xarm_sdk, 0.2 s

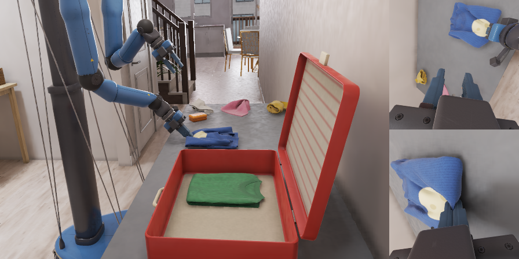R 437 2 25, 67 0 -74, -74 0 -67, 5. L 383 84 329, 59 0 -81, -81 0 -59, 34. Base. Camera 654 -1492 574, -12 94 -32, 99 11 -4
right.set_servo_cartesian([436.7, 1.7, 24.8, -137.9, -0.2, -90.0])
right.set_gripper_position(44)
left.set_servo_cartesian([382.7, 83.8, 329.0, -143.8, -0.1, -90.0])
left.set_gripper_position(304)
base.move(0.0, 0.0, 0.0)

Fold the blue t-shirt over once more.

right.set_servo_cartesian([433.5, 1.9, 26.7, -138.2, -0.1, -90.0])
right.set_gripper_position(306)
